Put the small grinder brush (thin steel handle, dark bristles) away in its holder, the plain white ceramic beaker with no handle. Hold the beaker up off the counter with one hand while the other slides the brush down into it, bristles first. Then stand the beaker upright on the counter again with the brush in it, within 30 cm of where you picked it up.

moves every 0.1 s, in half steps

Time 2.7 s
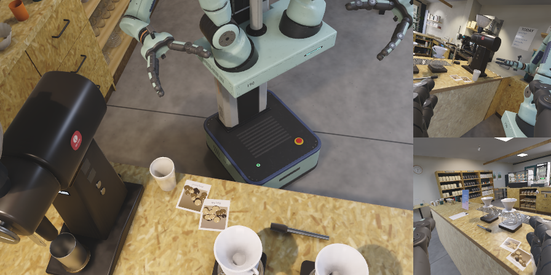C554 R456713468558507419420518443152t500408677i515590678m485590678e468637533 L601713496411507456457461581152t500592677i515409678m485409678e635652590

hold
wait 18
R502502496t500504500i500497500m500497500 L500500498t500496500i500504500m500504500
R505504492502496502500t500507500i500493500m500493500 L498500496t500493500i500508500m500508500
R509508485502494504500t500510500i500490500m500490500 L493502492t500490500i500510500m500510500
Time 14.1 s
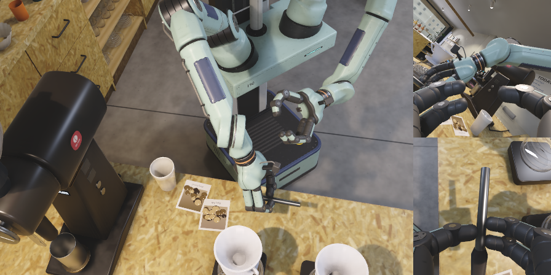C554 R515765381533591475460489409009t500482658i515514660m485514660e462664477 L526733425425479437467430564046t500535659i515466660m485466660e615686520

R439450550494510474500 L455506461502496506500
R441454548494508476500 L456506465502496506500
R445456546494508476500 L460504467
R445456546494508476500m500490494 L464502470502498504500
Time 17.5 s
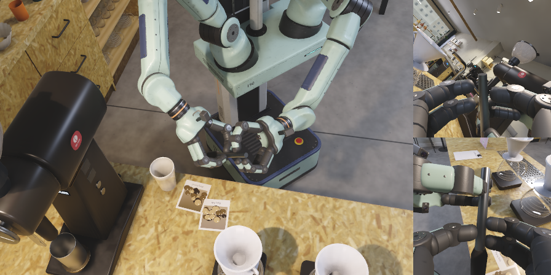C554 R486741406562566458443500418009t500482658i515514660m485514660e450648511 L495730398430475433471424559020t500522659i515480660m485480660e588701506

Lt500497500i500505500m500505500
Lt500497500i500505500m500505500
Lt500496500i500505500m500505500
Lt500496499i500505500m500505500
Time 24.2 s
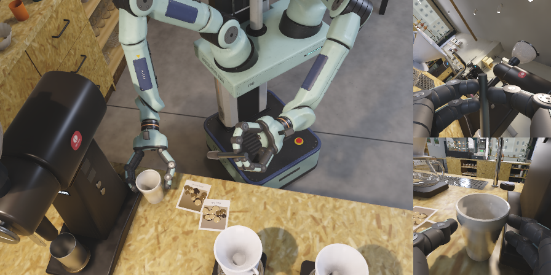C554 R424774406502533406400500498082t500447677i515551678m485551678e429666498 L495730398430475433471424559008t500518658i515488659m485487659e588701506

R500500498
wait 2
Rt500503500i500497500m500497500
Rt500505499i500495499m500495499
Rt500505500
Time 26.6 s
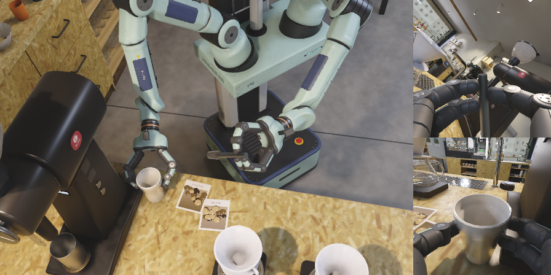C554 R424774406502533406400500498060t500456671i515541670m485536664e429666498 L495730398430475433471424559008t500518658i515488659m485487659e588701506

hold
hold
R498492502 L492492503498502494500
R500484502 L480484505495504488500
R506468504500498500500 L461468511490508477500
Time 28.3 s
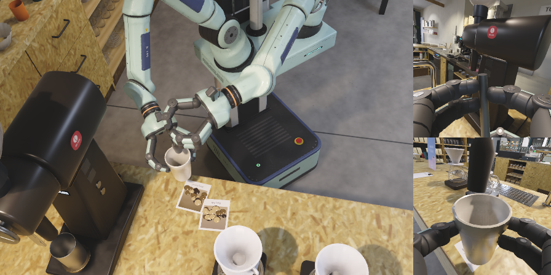C554 R449757413543538418412499453060t500456671i515541670m485535662e440653509 L451707405413510451450478584008t500518658i515488659m485487659e554689516

R500498500
L502498500
Ri500487497m500487495
hold
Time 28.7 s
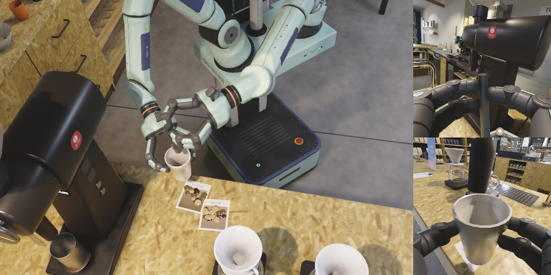C554 R449757413543538418412499453060t500456671i515541670m485535662e440653509 L451707405413510451450478584008t500518658i515488659m485487659e554689516

hold
L500508502
L500520502
L500538502
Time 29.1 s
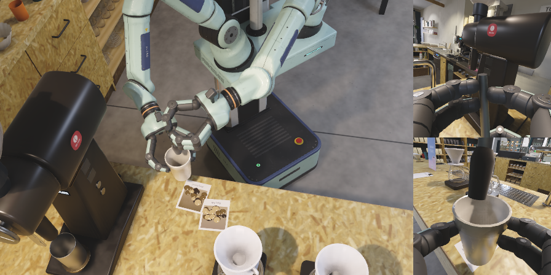C554 R449757413543538418412499453060t500456671i515541670m485535662e440653509 L451709405413510451450478584008t500518658i515488659m485487659e554690516

L500552500
L498560502
L498560502
L498560502498500502500
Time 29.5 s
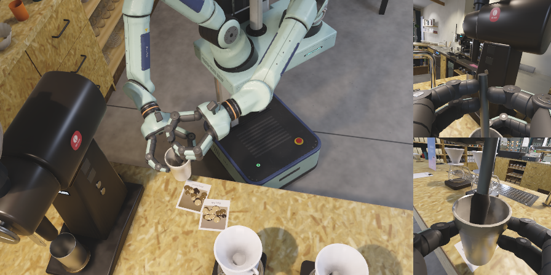C554 R449757413543538418412499453060t500456671i515541670m485535662e440653509 L450722405413509451450478584008t500518658i515488659m485487659e557694513

L498560504e503526488
L498556502e501524492
L498546502
L498538504
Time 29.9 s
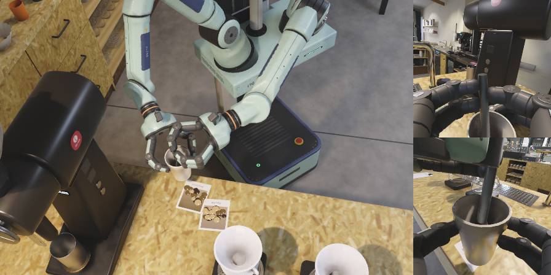C554 R449757413543538418412499453060t500456671i515541670m485535662e440653509 L450734405413508451451478584008t500518658i515488659m485487659e557700510

L500526504
L500516504
L500508502
L500504502
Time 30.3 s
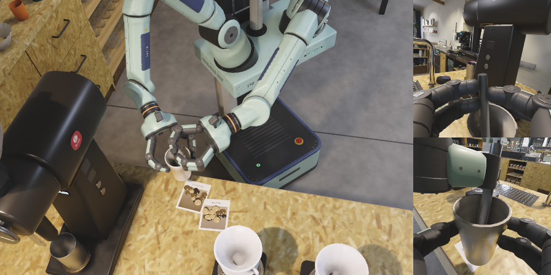C554 R449757413543538418412499453060t500456671i515541670m485535662e440653509 L450737406413508451451478584008t500518658i515488659m485487659e558702509

Ri500488498m500487495
hold
hold
hold
Lt500492497i500507496m500508496
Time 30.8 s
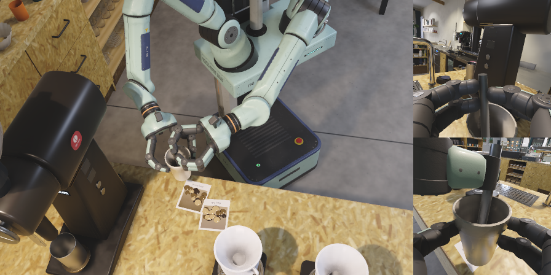C554 R449757413543538418412499453060t500456671i515541670m485535662e440653509 L450737406413508451451478584008t500518658i515488659m485487659e558702509

L500502500t500497499i500503499m500503499
Lt500500499i500499500m500499500
L500502500t500500499
Lt500500499i500499500m500499500
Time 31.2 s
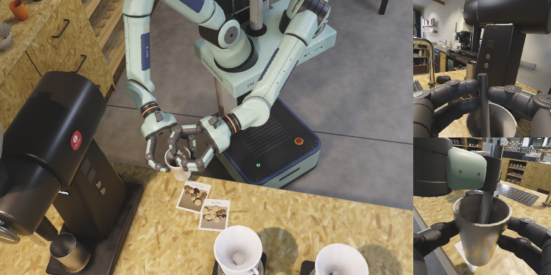C554 R449757413543538418412499453060t500456671i515541670m485535662e440653509 L450737406413508451451478584011t500519659i515486660m485485660e558702509

L502500502t500501500i500499500m500499500
L502498502t500503500i500497500m500497500
L502496502t500507500i500491500m500492500
L506494504t500510500i500489500m500490500
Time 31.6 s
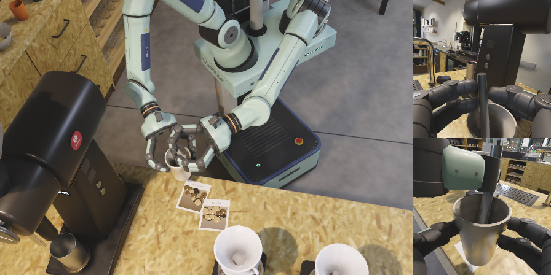C554 R449757413543538418412499453060t500456671i515541670m485535662e440653509 L450737406413509451451478584018t500522659i515483660m485482660e558702509

L517494509t500510500i500488500m500488500
L531492518t500510502i500488500m500488500
R500500500 L544488525t500506500
R494504496500502500500 L554482531
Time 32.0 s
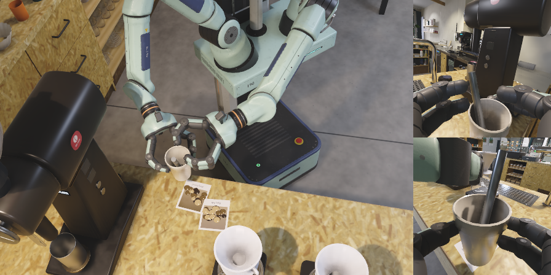C554 R449757413543538418412499453060t500456671i515541670m485535662e440653509 L456735409413508451450478584043t500534660i515468660m485468660e565696510

R484510493500506500500 L560476534
R467522484500512500500e477518489 L562470536500500500500
R455532479498516500500 L561464538
R450540477498518500500 L548470531
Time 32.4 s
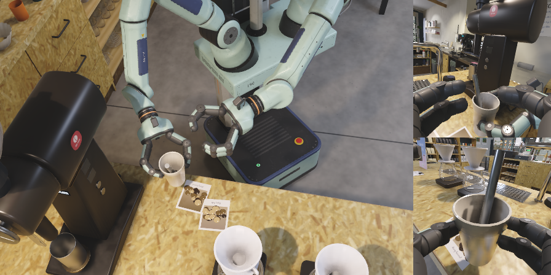C554 R443762409537538415409499459060t500456671i515541670m485535662e435657506 L469729417414508450450478584046t500535659i515467660m485467660e577684515

R454544477500516498500 L531478520
R467542482500512500500 L515490509
R481538491500508500500 L504496504
R494528498
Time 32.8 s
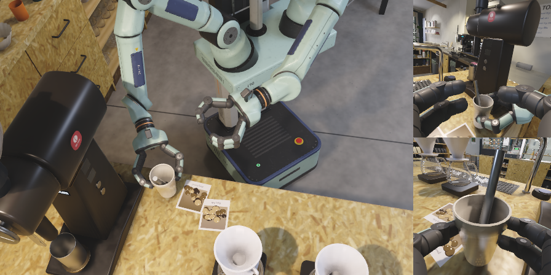C554 R435771406530537412405500468060t500456671i515541670m485535662e429664501 L473727420413508451450478584046t500535659i515467660m485467660e581680517

R500520500
R500514500
R500510500
hold
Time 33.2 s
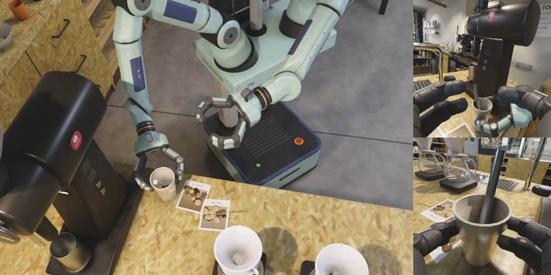C554 R435774405530537412405500468060t500456671i515541670m485535662e428667499 L473727420413508451450478584046t500535659i515467660m485467660e581680517

hold
hold
Rt500514497i500491499m500490497 L502498504t500502502i500497502m500497502
Rt500505499i500497500m500496499 L505496508t500506508i500494508m500494508
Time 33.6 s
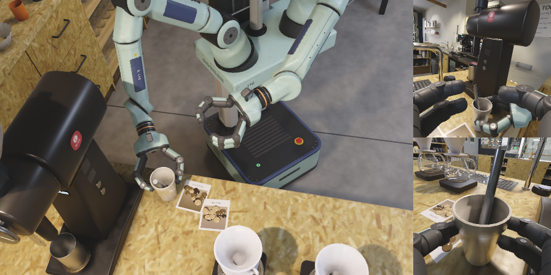C554 R435774406529537412405500468060t500455671i515541670m485535662e428667499 L473726420413508451450478584049t500537660i515465661m485465661e581680517

Rt500500501i500500501m500500501 L509494511t500508512i500492512m500492512
Rt500500501i500501501m500501501 L511496515t500509514i500495512m500495512
Rt500501501i500501502m500501502 L513494519t500506509i500497507m500497507
Rt500501502i500501503m500501503 L513492521i500496505m500496505
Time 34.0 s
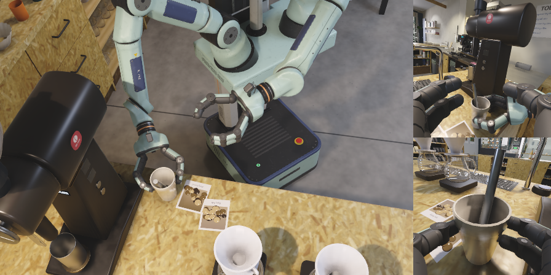C554 R435774406529537412405500468064t500454673i515543672m485537663e428667499 L476725423413508451450478584067t500547675i515457674m485457675e583677519

Rt500498505i500502506m500502506 L514492523
R500500500t500494507i500506507m500509515 L514492523
R498498506t500492503i500509504m500508512 L514492523502500500500
R495498514t500491500i500510502m500513508 L514492523
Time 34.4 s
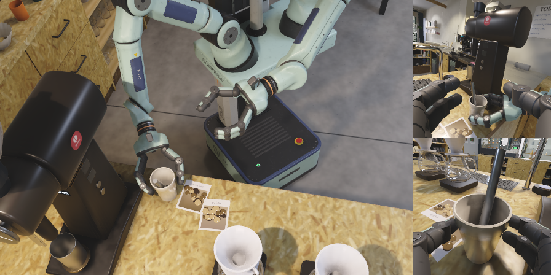C554 R435774406530537412405500468079t500447679i515550678m485547677e428667499 L478724428414509450450478584071t500547675i515454677m485454677e586673522

R492496529t500491498i500510500m500512502 L514492523
R489492541t500490498i500511499m500513500 L513492521
R485486553t500492499i500509499m500510499 L511492519
R482482561t500496500i500505500 L511494519
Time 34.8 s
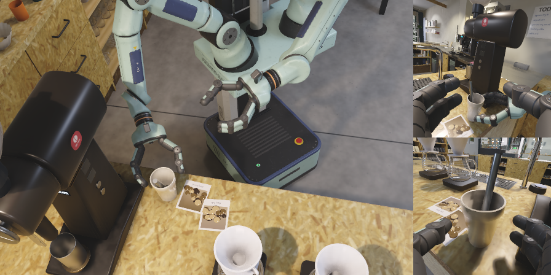C554 R432772416529537412405500468103t500436677i515562678m485561678e428664503 L481722433414509451450478584071t500547675i515454677m485454677e589670525

R480474569m500503500 L509494515
R479466574500498500500 L507498510
R479462572 L502498504
R480464567
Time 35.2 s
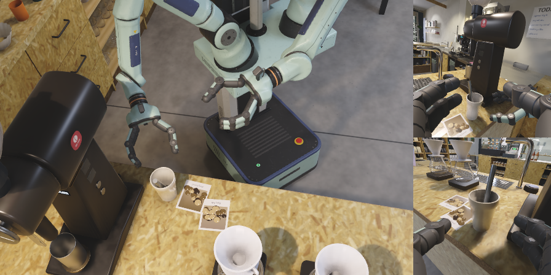C554 R428766429529538412405499468105t500436677i515563678m485563678e432657511 L482722434413509451450478584071t500547675i515454677m485454677e590668527

R485472549
R490484531
R497492512
hold
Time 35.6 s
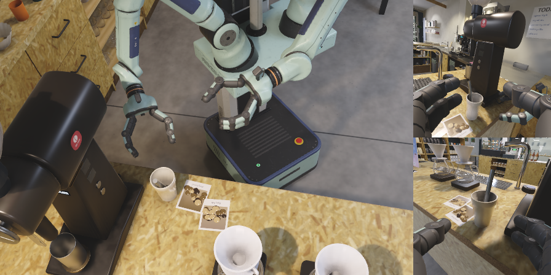C554 R426762437530538412405500468105t500436677i515563678m485563678e435654514 L482722434413509451450478584071t500547675i515454677m485454677e590668527

hold
hold
hold
hold
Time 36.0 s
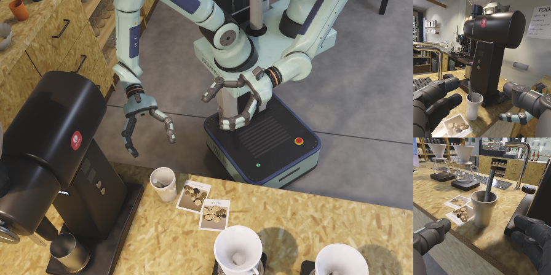C554 R426762437530537412405500468105t500436677i515563678m485563678e435654514 L482722434413509451450478584071t500547675i515454677m485454677e590668527

hold
hold
hold
hold
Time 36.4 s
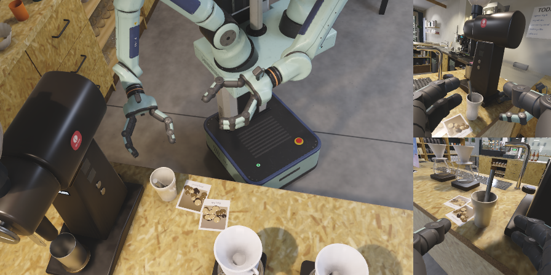C554 R426762437530537412405500468105t500436677i515563678m485563678e435654514 L482722434413509451450478584071t500547675i515454677m485454677e590668527

done
